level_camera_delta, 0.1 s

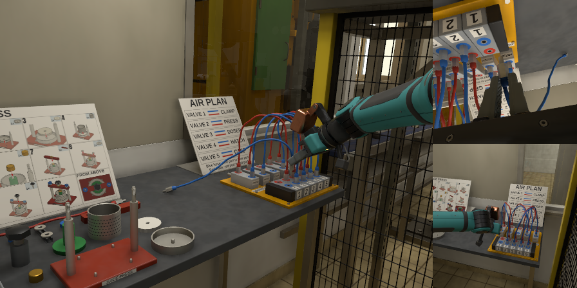R 237 266 990, -52 66 54, -72 0 -69, 11. Base. Camera 402, 1 22 97, 100 -4 0

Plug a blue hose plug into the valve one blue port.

R508526527507501505489 B500500500
